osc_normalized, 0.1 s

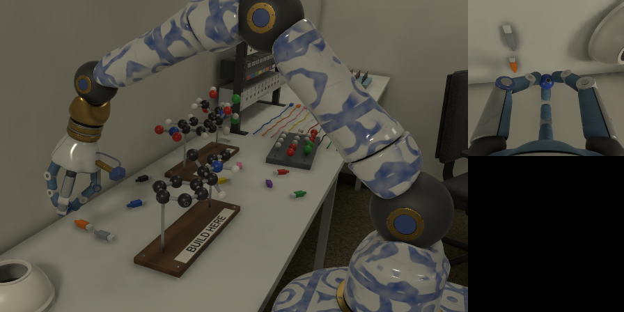R 661 31 875, 26 10 -96, 49 84 21, 20, tips 0 -17 146, 16 10 146, -16 9 146. Base. Camera 85 649 1306, 34 -87 -36, -92 -39 7

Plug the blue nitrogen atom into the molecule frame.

[-0.078, 0.010, 0.047, -0.013, -0.060, -0.087, 0.92, 0.000, 0.000, 0.000, 0.000, 0.000, 0.000, 0.000, 0.000, 0.000, 0.000, 0.000, 0.000]
